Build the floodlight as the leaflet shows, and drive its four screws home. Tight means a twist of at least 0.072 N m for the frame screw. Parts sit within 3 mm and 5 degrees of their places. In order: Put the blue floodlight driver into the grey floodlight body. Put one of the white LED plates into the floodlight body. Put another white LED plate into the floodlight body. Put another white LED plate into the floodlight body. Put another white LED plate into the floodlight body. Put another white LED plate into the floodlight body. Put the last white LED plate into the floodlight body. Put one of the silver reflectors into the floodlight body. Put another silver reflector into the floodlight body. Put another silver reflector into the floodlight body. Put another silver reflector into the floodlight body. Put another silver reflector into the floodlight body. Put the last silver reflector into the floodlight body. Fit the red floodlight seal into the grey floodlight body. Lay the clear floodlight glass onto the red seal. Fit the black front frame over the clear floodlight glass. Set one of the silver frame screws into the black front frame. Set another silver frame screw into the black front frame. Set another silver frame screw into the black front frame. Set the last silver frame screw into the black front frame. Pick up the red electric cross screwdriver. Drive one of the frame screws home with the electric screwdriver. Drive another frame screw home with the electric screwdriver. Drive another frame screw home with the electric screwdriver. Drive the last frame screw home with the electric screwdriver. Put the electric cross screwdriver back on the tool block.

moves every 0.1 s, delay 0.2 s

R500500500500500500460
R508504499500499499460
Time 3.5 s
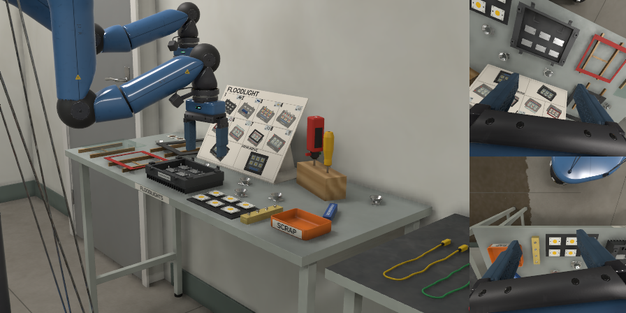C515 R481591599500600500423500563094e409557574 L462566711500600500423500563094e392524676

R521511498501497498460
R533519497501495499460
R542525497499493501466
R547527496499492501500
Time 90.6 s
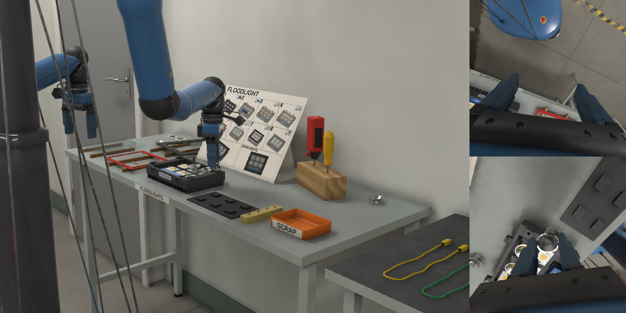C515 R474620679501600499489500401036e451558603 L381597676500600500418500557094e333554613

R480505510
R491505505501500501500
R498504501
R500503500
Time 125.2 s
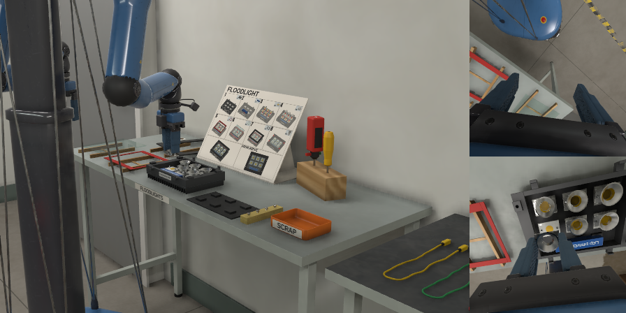C515 R446617708500600500564500423037e423554631 L348597741500600500406500534094e318554668

R500504500
R500511500
R500511500
R500507500
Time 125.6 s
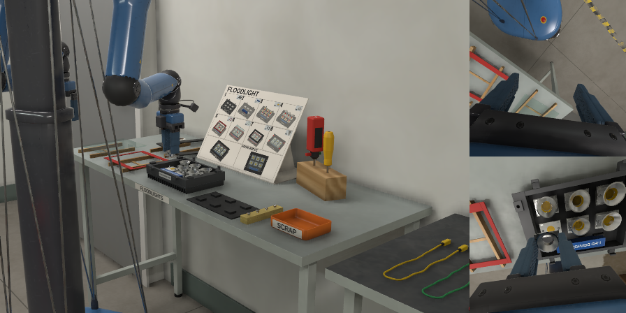C515 R446620708500600500564499423037e423554632 L348597741500600500406500534094e318554668

R500503500
R500502500
R500502500
hold
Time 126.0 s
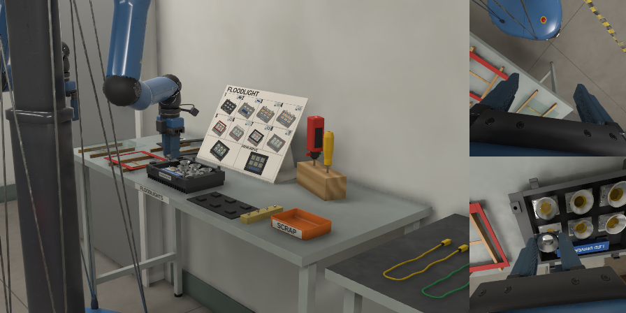C515 R446622708500600500564500423037e423554632 L348597741500600500406500534094e318554668

hold
R501505497
R502510495501500499500
R502511496
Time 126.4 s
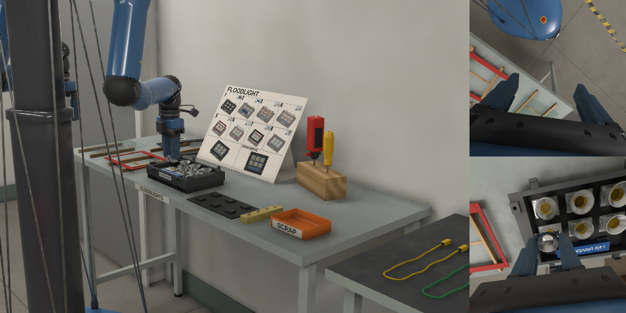C515 R446623707500600500564500423037e423554632 L348597741500600500406500534094e318554668

R501509499
R500507500
R500506500
R500504500
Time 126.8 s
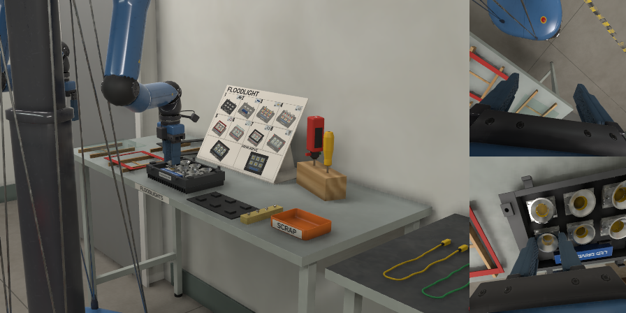C515 R447628706501600501564500423037e423554631 L348597741500600500406500534094e318554668

hold
hold
R500500500500500500510
R500500500500500500506
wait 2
